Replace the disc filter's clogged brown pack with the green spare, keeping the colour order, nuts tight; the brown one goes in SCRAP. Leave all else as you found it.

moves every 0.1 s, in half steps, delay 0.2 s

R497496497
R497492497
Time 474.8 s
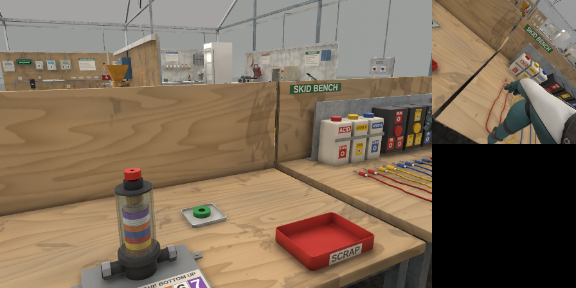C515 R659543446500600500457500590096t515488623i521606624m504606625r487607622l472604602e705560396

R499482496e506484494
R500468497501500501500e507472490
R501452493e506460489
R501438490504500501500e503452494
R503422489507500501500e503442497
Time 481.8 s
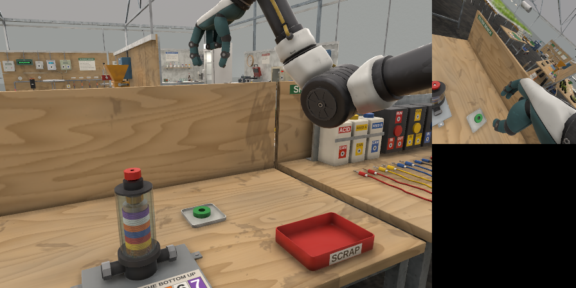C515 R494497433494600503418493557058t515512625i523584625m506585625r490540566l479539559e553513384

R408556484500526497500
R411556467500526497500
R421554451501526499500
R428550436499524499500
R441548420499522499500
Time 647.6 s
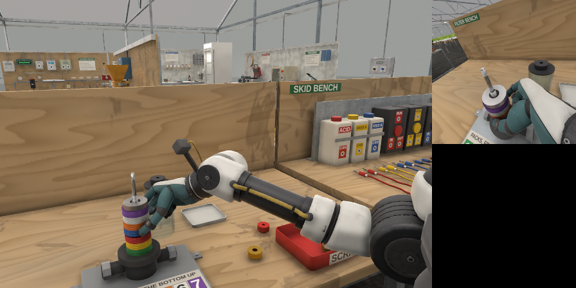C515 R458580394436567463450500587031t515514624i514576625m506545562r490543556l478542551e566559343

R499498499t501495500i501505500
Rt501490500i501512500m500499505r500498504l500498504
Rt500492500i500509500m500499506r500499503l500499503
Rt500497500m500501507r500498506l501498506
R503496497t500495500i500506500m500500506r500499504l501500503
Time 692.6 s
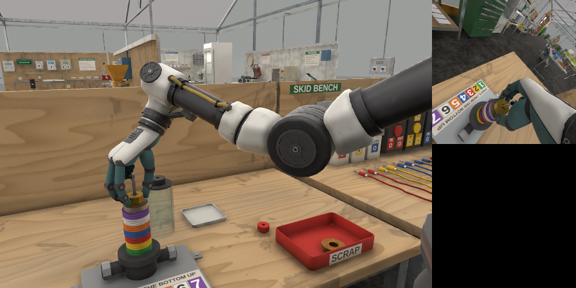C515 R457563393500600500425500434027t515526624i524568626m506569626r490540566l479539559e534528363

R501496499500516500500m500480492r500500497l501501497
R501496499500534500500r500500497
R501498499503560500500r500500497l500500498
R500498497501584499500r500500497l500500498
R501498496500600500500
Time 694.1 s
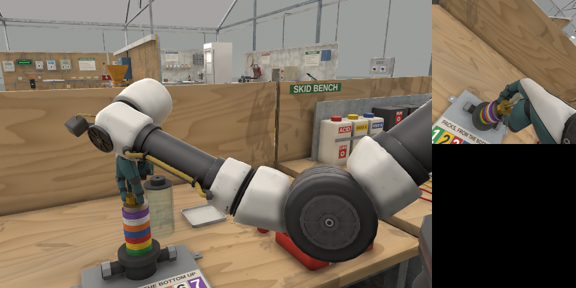C515 R455563391499600499449501586021t502529622i526560624m506571626r490541557l478542551e534542333

Rt517535484i494481493m500475489
R499496496500500500500
hold
Rt518536484
hold
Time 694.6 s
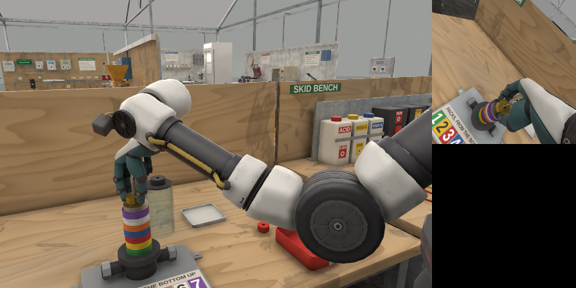C515 R456563392498600499431500572024t510528623i525564625m506571626r490543556l478542551e536544335

Rt515532487i496483494m499478491
Rt507514497i498493498m500491497
Rt500499500i500501500m501501500
Rt500497500i500503500m501503500
Rt500496500i500505500m501504500
Rt503487500i500514500m500511499r500500503l500499501
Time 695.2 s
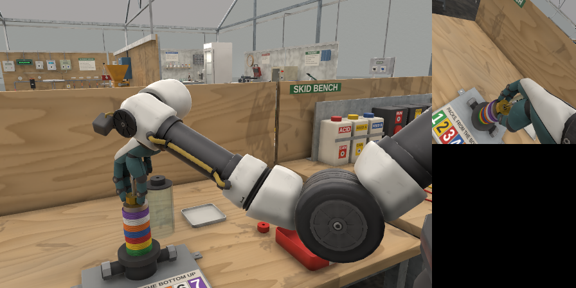C515 R456563392498600498431500572028t509526624i526565625m505572626r490543556l478542551e536544335

Rt504488500i498514500r500499503l501498505
Rt504493500i498508500m500503499r500498507l500499504
Ri499501500m501497500l500499503
Rr500500504l500500502
Rt501501501i500499500m500498500r500500502
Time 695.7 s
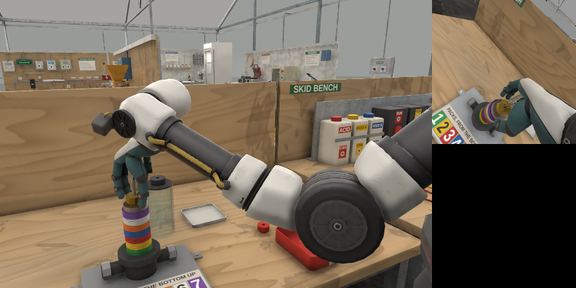C515 R456563391498600498431500573051t514514624i524580625m506581625r490541562l478540555e536544335

Rr500500502l500500502
hold
Rl500500502
Rr500499501l501500501
Rt500497500i500503500m500503500l501500501
R500486497
R501472499501500499500
R501448499
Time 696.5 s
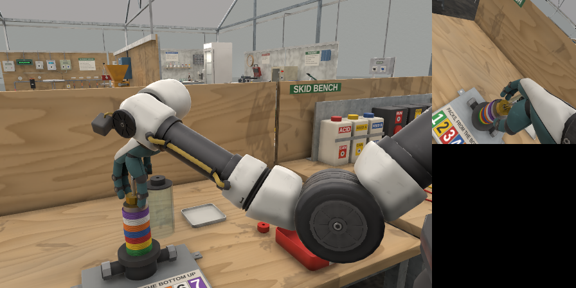C515 R456563391498600498431500573053t514513625i524581625m506581625r490540566l479540559e536544335

R500430497
R501424499
R503432503
R504450521
R505466542
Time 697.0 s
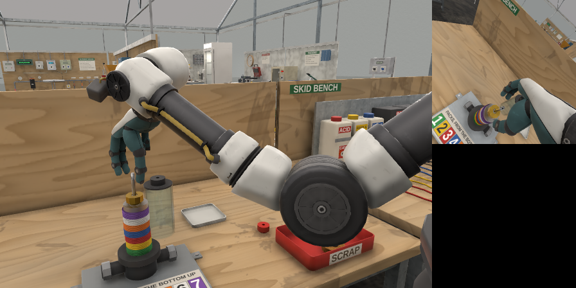C515 R456547392499600499431500573054t514512625i524582625m506582625r490540566l479540559e531538337

R508488571
R511504593501498499500
R512520600
R512530600503498500500
R512540592
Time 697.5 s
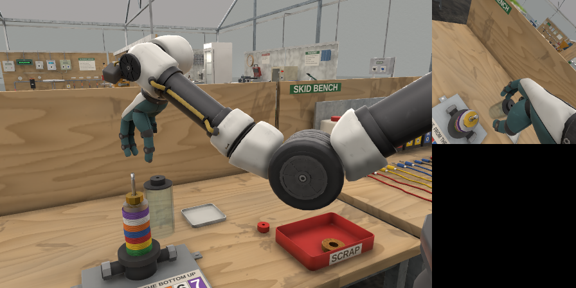C515 R458545409500600499431501572054t514512625i524582625m506582625r490540566l479540559e531534349

R512548586503498500500
R510552569
R507550552503498500500
R504540527
R503526509
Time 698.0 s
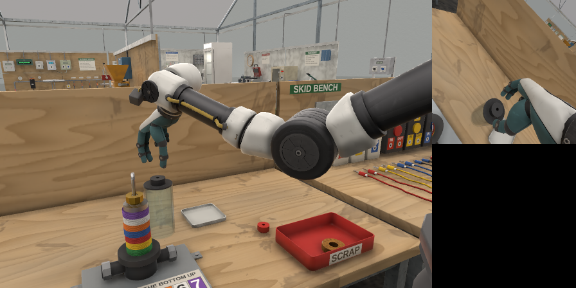C515 R460557432501600500430500571054t514512625i524582625m506582625r490540566l479540559e535529363

R501514499
R501504499500500500500
hold
hold
R501502496
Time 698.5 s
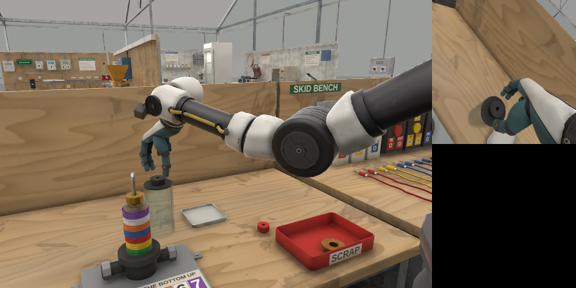C515 R460563435501600500429500571054t514512625i524582625m506582625r490540566l479540559e536528365

R501510496
R500518494
R501522496t501505500i500495500m500495500
R501518496
R501512496t500501500i500499500m500499500
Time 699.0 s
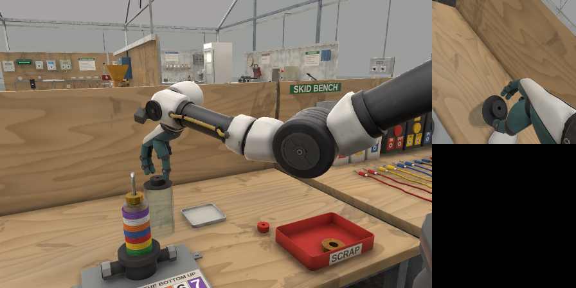C515 R460567435501600500429500571052t515513625i524581625m506581625r490540566l479540559e536529365

R501504496t500508499i499497500m500497500r500500499
Rt500500499i500499500m500499500r499500500
Rt500507499i500495499m500496499r500500499
Rt500503500i500495500m500496500r500500501
Rt500510500i500488500m500488500
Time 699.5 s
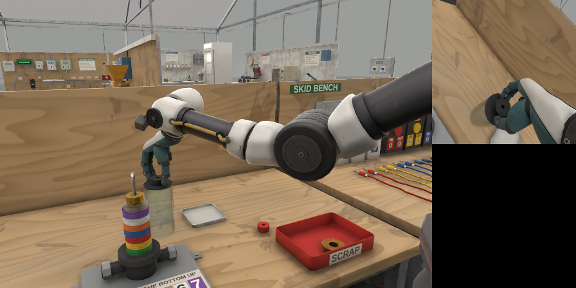C515 R461569435501600500429500571041t515519624i524576625m506576625r490540566l479540559e537530364

Rt500500501i500489501m500489501
Rt500503499i500499499m500500499
Rt502517496i499497498m500498497r500500497l500500498
Rt503529492i498493497m500494496
Rt503527492i498488497m500490496r500500497l501500497
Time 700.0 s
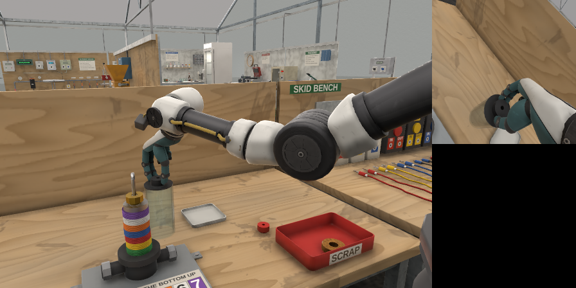C515 R461569435501600500429500571033t515523624i524570625m506571625r490540566l479540559e537530364

Rt502526492i498484496m500486496r500500497
Rr500500497l501501498
Rr500500497l500500498
Rt502527491r500500497l500500498
R500488497
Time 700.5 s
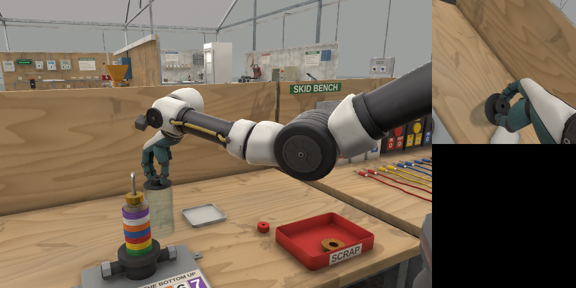C515 R461569435501600500429500571030t515525624i524570625m506570625r490540561l479540555e537530364

R500476497r500501497l500501498
R501452496
R501424493500498500500
R500400486501496501500t503527491r500501499l500501498
R499386476501494501500
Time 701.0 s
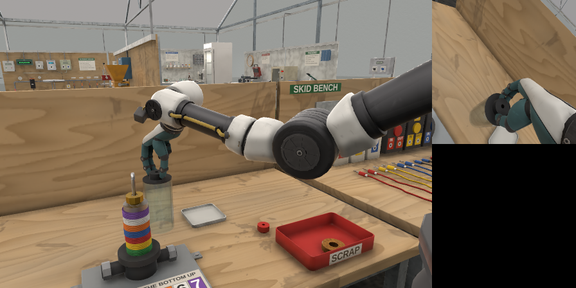C515 R460563435501600500429500571030t515525624i524570625m506570625r490540557l479541552e536529365

R499386465500490500500
R497386458499486499500r499501499
R497390449499484499500
R496394442500482500500
R495400435500480500500
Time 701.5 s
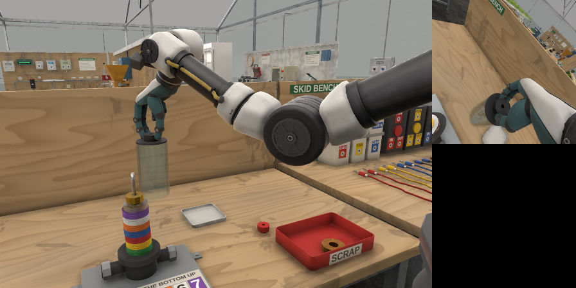C515 R460533426500600501422500563030t515525624i524570625m506570625r490542556l478542551e531522365

R493404431500478500500
R495410424499478499500
R495414418499478499500
R495430418500480500500
R493452422500482500500
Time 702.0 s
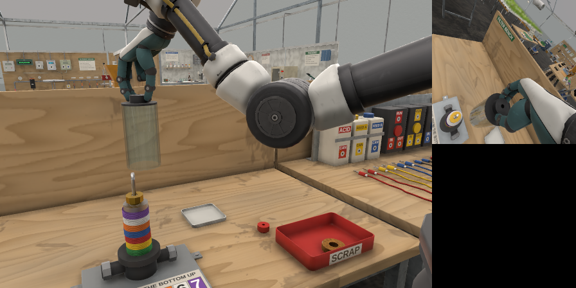C515 R458509408500600501412500547030t515525624i524570625m506570625r490542556l478542551e524515360

R496482434500484500500
R496508450500488500500
R499526470499492499500
R500526486497494500500
R501516493
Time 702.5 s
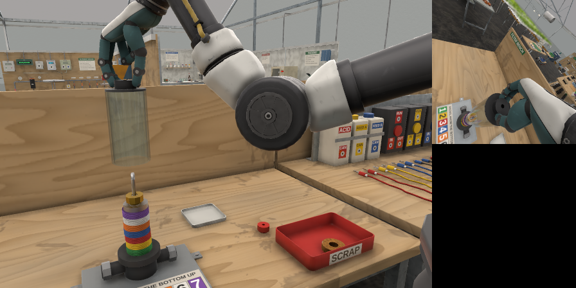C515 R457507393500600501407500535030t515525624i524570625m506570625r490542556l478542551e521516352

hold
hold
hold
hold
R501506499
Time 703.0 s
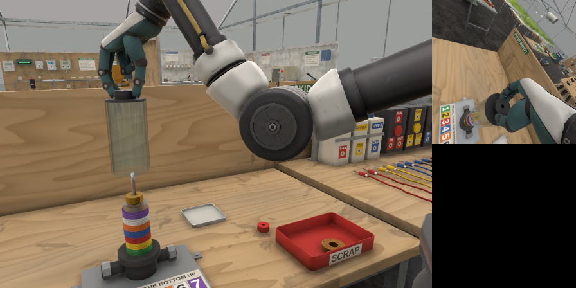C515 R457509392500600500406500534030t515525624i524570625m506570625r490542556l478542551e521518352

R501520499
R501534499
R501544499
R503558497
R503566497
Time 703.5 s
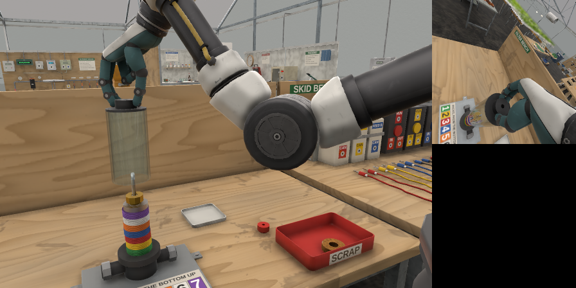C515 R457517393500600500406500534030t515525624i524570625m506570625r490542556l478542551e524523351

R503570497
R501572499
R500572497
R500566497
R501550496
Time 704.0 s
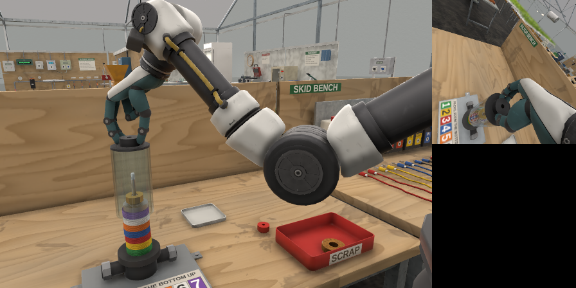C515 R457536393500600500406500534030t515525624i524570625m506570625r490542556l478542551e531535348

R501534496
R501520496
R501512499
R501504499
hold
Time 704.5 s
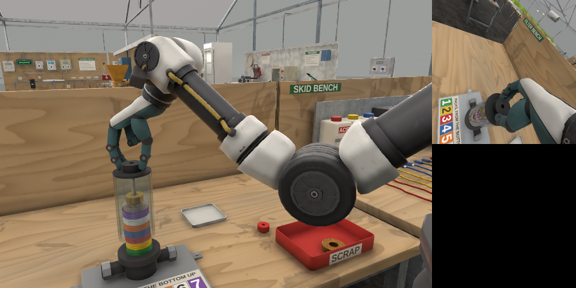C515 R457546393500600500406500534030t515525624i524570625m506570625r490542556l478542551e534539346

hold
R501504496
R501514496
R501524496
R500528497
